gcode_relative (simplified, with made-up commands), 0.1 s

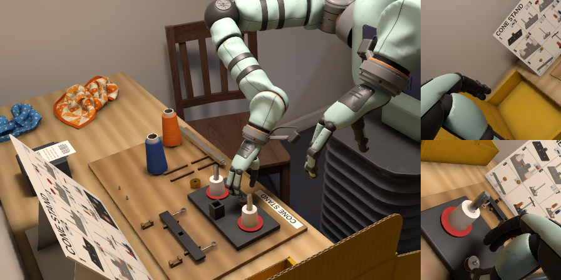R 476 -43 75, 0 0 -100, 97 24 0, 34, tips 13 16 104, 20 63 105, 5 63 105. L 500 270 359, 0 0 -100, -100 0 0, 81, tips 13 10 103, 18 -89 104, 3 -90 105. Base. Camera 892 671 747, -36 -76 -54, -88 46 -6

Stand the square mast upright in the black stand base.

T1 G91 G1 X-7.1 Y-16.4 Z1.8 A-0.6 B-0.1 C-0.7 S31.7
